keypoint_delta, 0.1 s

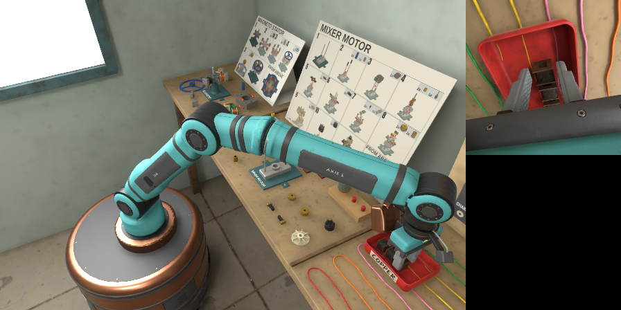R 375 765 499, -1 100 0, -91 -1 -42, 35. Camera 802, -4 63 78, 100 7 0

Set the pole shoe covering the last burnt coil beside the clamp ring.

R490444512503499500502500501
